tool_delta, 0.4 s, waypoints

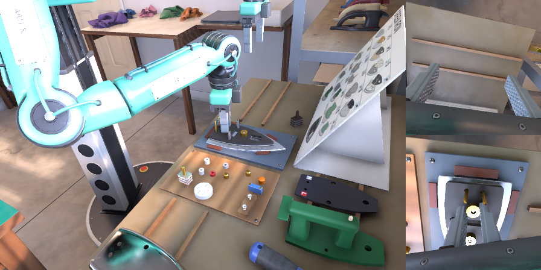R 18 409 605, 0 100 -1, 24 0 97, 18. L 128 267 828, -1 100 0, 48 0 88, 91. Base. Camera 1254, -6 58 81, 99 11 0

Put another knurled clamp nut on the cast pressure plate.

R501499500501500610496 L500500500 B500500500
